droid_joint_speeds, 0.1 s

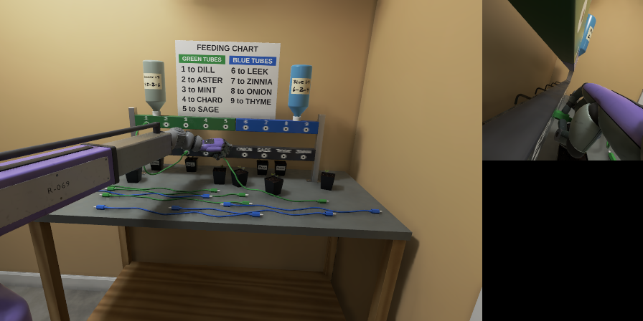R joints -10 89 253 -69 -59 103, 932 -11 106, 57 -27 -78, 31 -81 50, 0, tips 15 36 106, 19 57 103, 7 32 70, -8 29 66, -17 29 62. Torso joints 570. Base. Camera -4 -509 402, 87 40 -28, 42 -91 3

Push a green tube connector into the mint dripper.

[0.03, 0.02, -0.036, 0.00, 0.02, 0.02, 1.00, -0.027, -0.116, 0.085, -0.022, 0.091, 0.069, 0.000, 0.000, 0.000, 0.004, -0.001, 0.010, -0.017, -0.003, -0.010, 0.000, 0.001, 0.001, 0.01]
